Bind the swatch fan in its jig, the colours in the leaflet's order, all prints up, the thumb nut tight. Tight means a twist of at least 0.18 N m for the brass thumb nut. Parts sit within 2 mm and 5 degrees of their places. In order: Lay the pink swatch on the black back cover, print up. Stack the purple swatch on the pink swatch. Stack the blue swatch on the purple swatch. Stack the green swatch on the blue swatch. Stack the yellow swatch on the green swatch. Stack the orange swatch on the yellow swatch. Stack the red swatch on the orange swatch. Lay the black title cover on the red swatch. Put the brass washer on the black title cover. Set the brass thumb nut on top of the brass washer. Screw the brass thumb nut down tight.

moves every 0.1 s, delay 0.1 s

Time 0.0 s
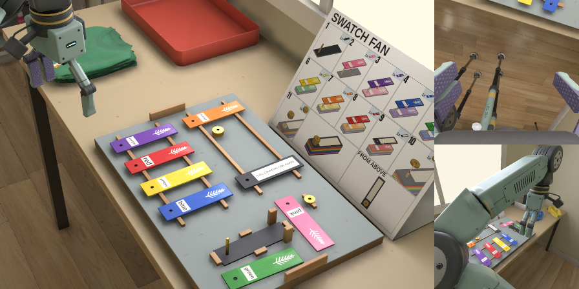C540 R444658470500600500571500430120e403640539

hold
B501497500
B503491500
B506482500
B509473500
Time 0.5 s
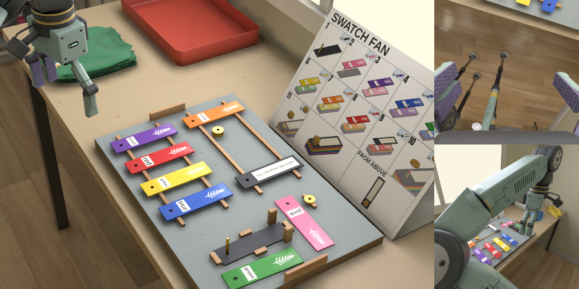C540 R447658469500600500571500430120e407640537

B511467500
B512464500
B513462500
B512464500
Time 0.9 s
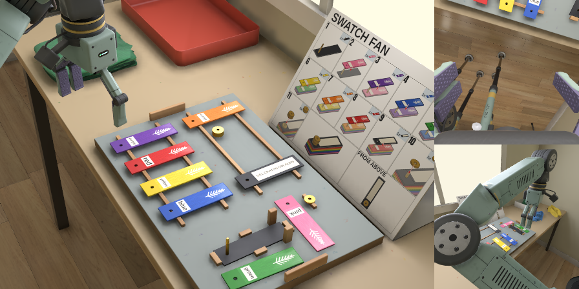C540 R461658462500600500571500430120e420640531

B511468500
B509475500
B506483500
B503492500
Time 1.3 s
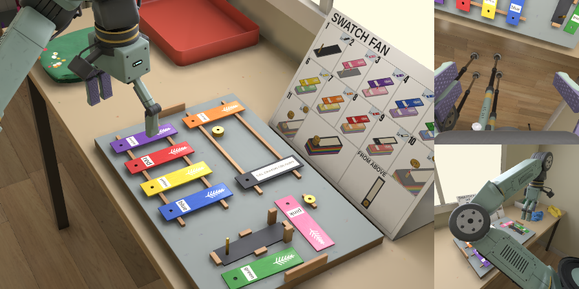C540 R472659457500600500571500430120e431640525

hold
hold
hold
hold
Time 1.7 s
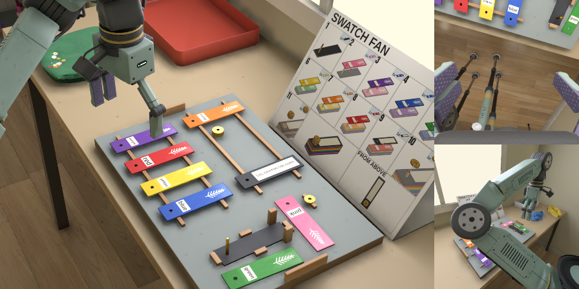C540 R472658457500600500571500430120e432640525

R508503502500499500460
R518506505500498500460
R531510508500496500460
R540514509500492500460
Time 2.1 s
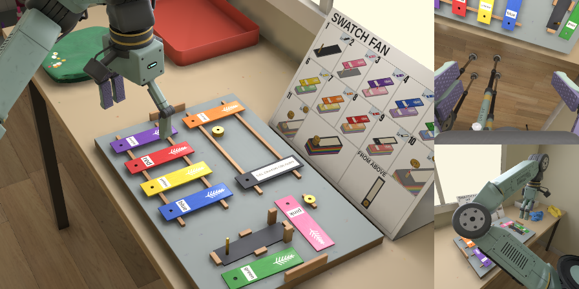C540 R479661459500600500573500432110e434642525

R547518511500487500460
R550521512500482499460
R550523513500478499460
R550524513500476499461
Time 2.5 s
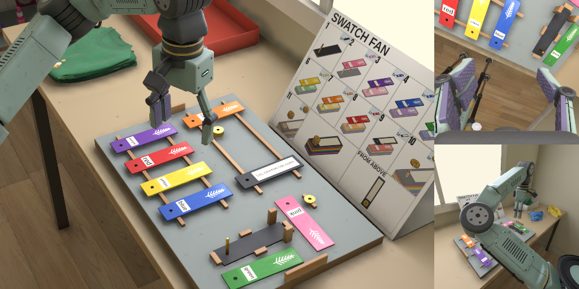C540 R498669463499600500587501451074e440644522

R549526512501474499500
R548528511501472499500
R547530511500471499500
R545532511500470498500
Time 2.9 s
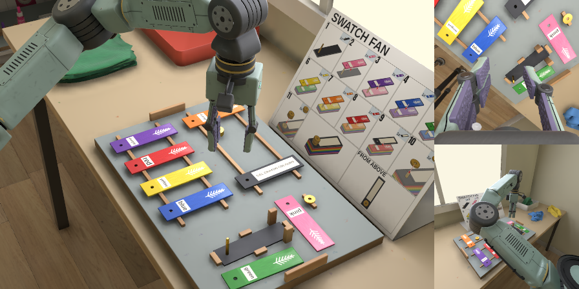C540 R518680468498600500599502487044e448647517

R543535511501470498500
R541537510501471498500
R537541509500472499500
R531543508500475499500
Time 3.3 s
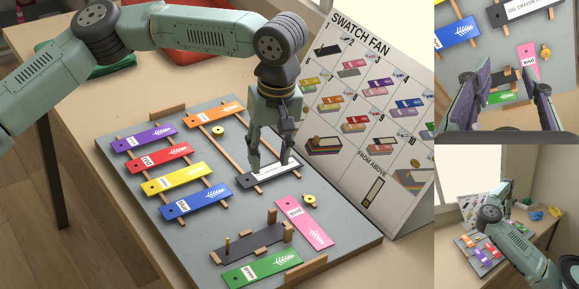C540 R535696472499600500596501528044e456653512

R523542506500481499500
R514536503500488498500
R507528501
R503519500500498499500
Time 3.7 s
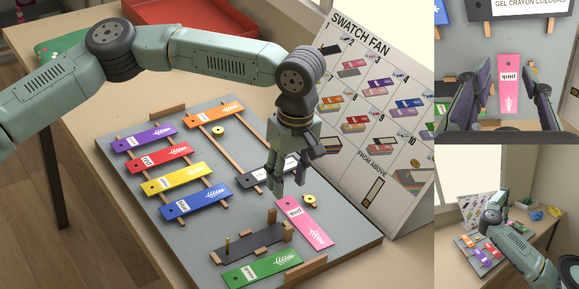C540 R542711474500600500589500546044e460660511

R501509500
R500503500
hold
hold
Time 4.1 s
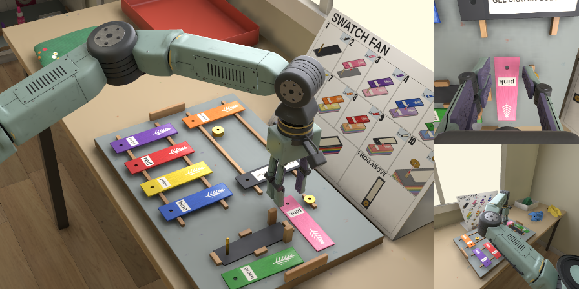C540 R542713474500600500588500547044e460661511

hold
R500504501
R500508501
R500512501
R500513500
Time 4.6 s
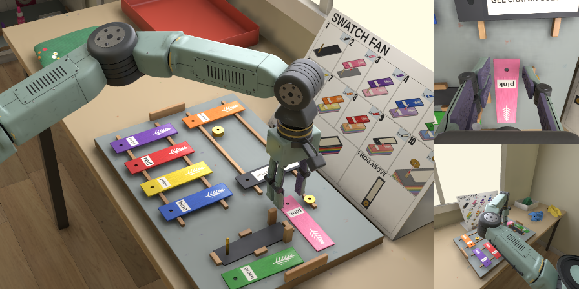C540 R542716475500600500588500547044e460663512

R499511500
R500506500
R500502501
hold
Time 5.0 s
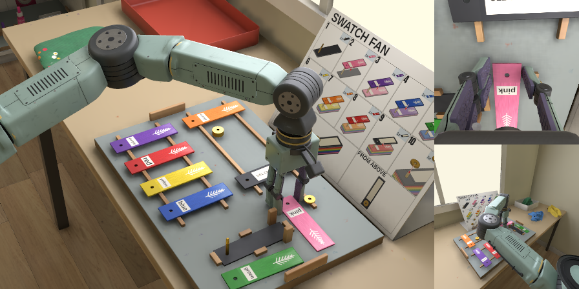C540 R542719475500600500588500547044e460664513

R500501500500500500485
hold
hold
hold
hold
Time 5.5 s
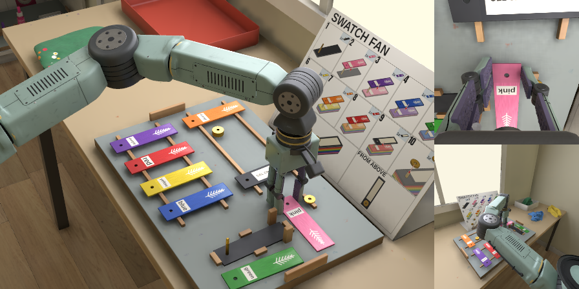C540 R542719475500600500588500547039e460664513

hold
hold
hold
R500494500500499500500
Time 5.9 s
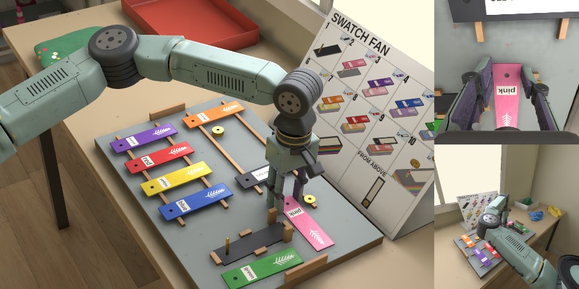C540 R542719475500600500588500547039e460664513

R500485499500498500500
R497472495500493500500
R493465490500485500500
R487464482500472500500
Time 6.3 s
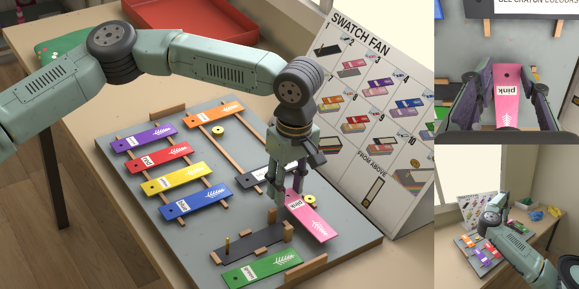C540 R540709473500600500582500557039e459659511

R482468476500462500500
R479474472500456500500
R478482471500454500500e496487497
R479490471499454501500e497494499
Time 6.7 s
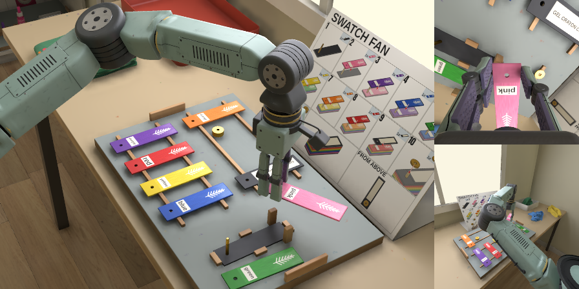C540 R532698462501600501538499593039e456650509

R479495471499453501500e500501500
R479499472499454500500e500499499
R479503472500456500500e501501499
R483509478500464500500e503506500
